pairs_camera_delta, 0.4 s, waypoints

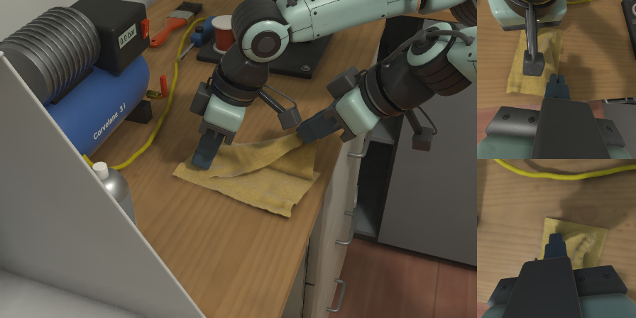R -53 -2 816, -36 72 59, 13 -58 80, 0. L 103 -41 778, -59 32 74, 53 -55 65, 2. Camera 541, -2 -77 -63

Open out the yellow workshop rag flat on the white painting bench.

R: position x=-2 y=-26 z=-13 rotation rx=-0.1 ry=+0.4 rz=-0.2 grip=+5 | L: position x=+0 y=+0 z=+0 rotation rx=-0.3 ry=-0.2 rz=-0.1 grip=+2
